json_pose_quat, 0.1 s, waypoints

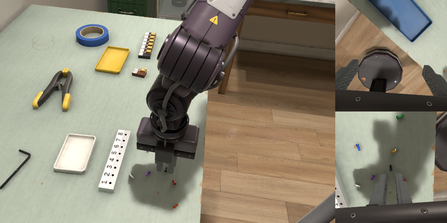R 389 -401 35, 0 0 -100, -77 64 0, 14. L 522 -84 228, 0 0 -100, 0 -100 0, 110. Camera 569 -122 545, -37 -59 -72, -87 49 5
{"right": {"position": [0.389, -0.401, 0.035], "rotation": [0.001, -0.424, 0.906, -0.002], "gripper": 0.014}, "left": {"position": [0.522, -0.084, 0.228], "rotation": [0.001, -1.000, 0.001, 0.001], "gripper": 0.110}}

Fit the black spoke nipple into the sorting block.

{"right": {"position": [0.389, -0.400, 0.036], "rotation": [-0.001, -0.421, 0.907, -0.002]}, "left": {"position": [0.522, -0.084, 0.229], "rotation": [0.000, -1.000, 0.000, 0.000]}}
